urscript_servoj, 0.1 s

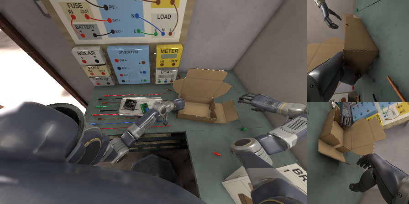R joints 26 51 23 53 38 -97 -117, 607 -388 147, 52 4 -85, 25 95 20, 68, tips 15 5 124, 21 88 125, 4 89 125, -12 88 121, -27 87 109. L joints 0 10 -23 82 26 -31 -75, 554 -2 26, 70 6 -71, -26 95 -17, 3, tips 10 -36 122, 21 -53 123, 4 -57 123, -13 -59 122, -28 -62 109. Torso joints 615. Base. Head 20 55. Camera 97 24 665, 53 20 -82, 35 -94 0
servoj([0.4523, 0.8856, 0.4067, 0.9294, 0.6704, -1.7015, -2.0483]) # right
rq_move(74) # right
set_thumb([0.015, 0.005, 0.124]) # right
set_index([0.021, 0.088, 0.125]) # right
set_middle([0.004, 0.089, 0.125]) # right
set_ring([-0.012, 0.088, 0.121]) # right
set_little([-0.027, 0.087, 0.109]) # right
servoj([-0.0048, 0.1764, -0.4074, 1.4283, 0.4540, -0.5425, -1.3156]) # left
rq_move(246) # left
set_thumb([0.010, -0.036, 0.122]) # left
set_index([0.021, -0.053, 0.123]) # left
set_middle([0.004, -0.057, 0.123]) # left
set_ring([-0.013, -0.059, 0.122]) # left
set_little([-0.028, -0.062, 0.109]) # left
set_torso([0.615])
set_base([0.000, 0.000, 0.0000])
set_head([0.3569, 0.9681])

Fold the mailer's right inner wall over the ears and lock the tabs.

servoj([0.5065, 0.9334, 0.4012, 0.7899, 0.6493, -1.6566, -2.0844]) # right
rq_move(126) # right
set_thumb([0.015, 0.014, 0.124]) # right
set_index([0.021, 0.081, 0.125]) # right
set_middle([0.004, 0.082, 0.125]) # right
set_ring([-0.012, 0.080, 0.121]) # right
set_little([-0.027, 0.081, 0.109]) # right
servoj([-0.0005, 0.1715, -0.4168, 1.3899, 0.4916, -0.4943, -1.3661]) # left
rq_move(255) # left
set_thumb([0.019, -0.068, 0.107]) # left
set_index([0.020, -0.041, 0.118]) # left
set_middle([0.005, -0.052, 0.121]) # left
set_ring([-0.012, -0.054, 0.120]) # left
set_little([-0.028, -0.060, 0.109]) # left
set_base([0.000, 0.000, 0.0002])
